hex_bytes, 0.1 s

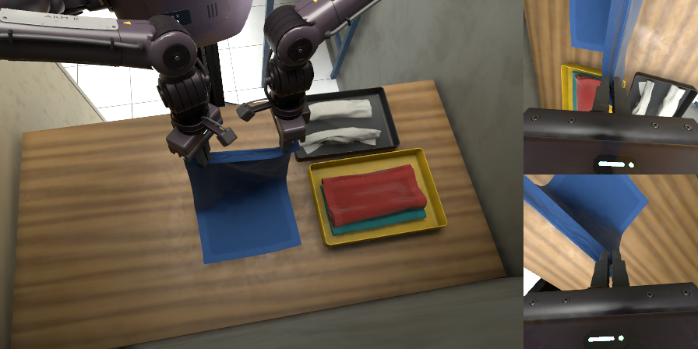R -101 715 286, 5 98 -19, -54 -13 -83, 4. L 77 736 330, 5 98 -20, -24 20 95, 4. Base. Camera 1012, 3 94 33, 100 -3 0

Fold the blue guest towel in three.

78078B86F8297C27C6FFF7FC8AE86D7C5809801FFF800800800
